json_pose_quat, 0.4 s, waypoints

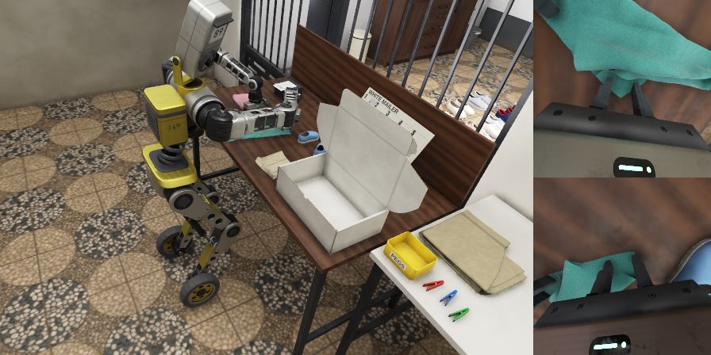R 547 46 795, 10 10 -99, 70 -71 0, 34. L 425 145 795, 0 -18 -98, -100 2 0, 34. Base. Camera -437 -1236 1824, 44 63 -64, 86 -51 8
{"right": {"position": [0.547, 0.046, 0.795], "rotation": [0.028, -0.923, -0.378, -0.067], "gripper": 0.034}, "left": {"position": [0.425, 0.145, 0.795], "rotation": [0.063, 0.696, -0.713, 0.062], "gripper": 0.034}, "base": [0.000, 0.000, 0.000]}

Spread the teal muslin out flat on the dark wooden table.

{"right": {"position": [0.548, 0.045, 0.792], "rotation": [0.027, -0.922, -0.381, -0.067], "gripper": 0.030}, "left": {"position": [0.425, 0.146, 0.791], "rotation": [0.063, 0.701, -0.707, 0.062], "gripper": 0.028}}
